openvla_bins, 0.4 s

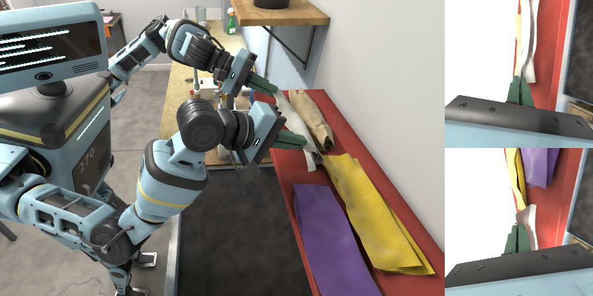R 150 -12 505, 90 13 41, -36 74 56, 2. L 128 -149 661, 89 45 4, -35 62 70, 3. Base. Camera 746, 0 -74 -67

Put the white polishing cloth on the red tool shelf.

117 134 133 126 124 133 0 118 135 132 131 123 133 9 128 128 128
